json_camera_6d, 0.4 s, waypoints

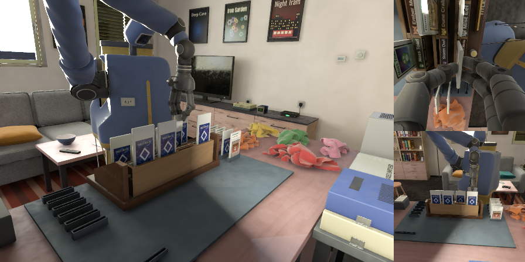R -65 -66 990, -7 95 30, -74 -25 62, 1, tips 0 -12 176, 15 12 178, -15 11 178. Base. Camera 436, 4 -96 -28
{"arm": {"position": [-0.065, -0.066, 0.990], "rotation": [-0.667, 0.179, -0.723, -0.742, -0.255, 0.621], "gripper": 0.001, "thumb": [0.000, -0.012, 0.176], "index": [0.015, 0.012, 0.178], "middle": [-0.015, 0.011, 0.178]}, "base": [0.000, 0.000, 0.000]}

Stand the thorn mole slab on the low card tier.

{"arm": {"position": [-0.066, -0.062, 0.992], "rotation": [-0.666, 0.181, -0.723, -0.742, -0.254, 0.620], "gripper": 0.000, "thumb": [0.000, 0.004, 0.168], "index": [0.015, 0.000, 0.173], "middle": [-0.015, -0.001, 0.173]}, "base": [0.000, 0.000, 0.000]}
